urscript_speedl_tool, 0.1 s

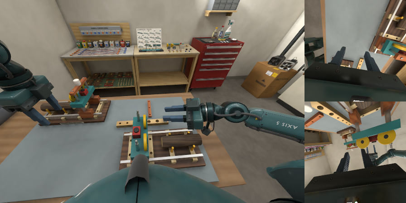R 58 302 259, -92 31 22, -23 0 -97, 36. L -352 271 231, 0 100 0, -9 0 100, 58. Base. Camera 512, 0 67 74, 100 0 0

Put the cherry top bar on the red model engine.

speedl(in_tool([0.000, -0.144, 0.081, 0.43, 0.44, 0.18]), a=5) # right
rq_move(172) # right
speedl(in_tool([0.000, 0.000, 0.000, 0.00, 0.00, 0.00]), a=5) # left
rq_move(121) # left
set_base([0.000, 0.000, 0.00])
